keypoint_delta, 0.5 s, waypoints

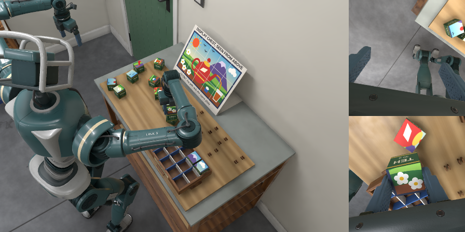R -16 1055 798, -1 100 -8, 98 3 21, 47. L -518 907 1140, 0 100 0, 81 0 -59, 110. Base. Camera 2011, 0 81 59, 100 0 0

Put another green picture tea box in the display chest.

R446518419513503540479492434 L500500500 B500500500
